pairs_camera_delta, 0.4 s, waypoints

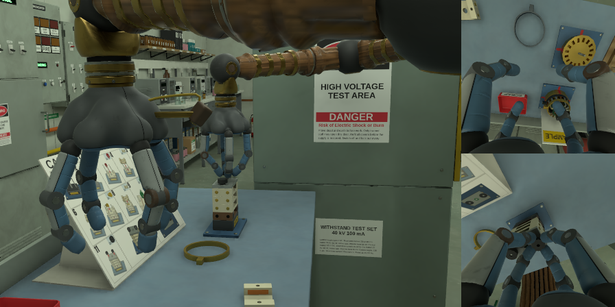R -10 48 1360, 2 99 17, 99 -4 12, 21, tips 0 -19 177, 20 0 178, 0 21 178, -20 0 177. L -142 94 623, 3 99 17, 68 11 -72, 99, tips 0 59 179, 60 0 179, 0 -59 179, -59 0 179. Camera 1274, -2 -99 -17

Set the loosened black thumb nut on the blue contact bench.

R: position x=+0 y=-6 z=-2 rotation rx=-0.1 ry=+0.4 rz=+0.2 grip=-15 thumb thumb_x=+0 thumb_y=+11 thumb_z=-6 index index_x=-19 index_y=+1 index_z=-10 middle middle_x=-1 middle_y=-17 middle_z=-9 ring ring_x=+15 ring_y=-1 ring_z=-8 | L: position x=+0 y=+0 z=+0 grip=+1 thumb thumb_x=+0 thumb_y=+0 thumb_z=+0 index index_x=+0 index_y=+0 index_z=+0 middle middle_x=+0 middle_y=+0 middle_z=+0 ring ring_x=+0 ring_y=+0 ring_z=+0
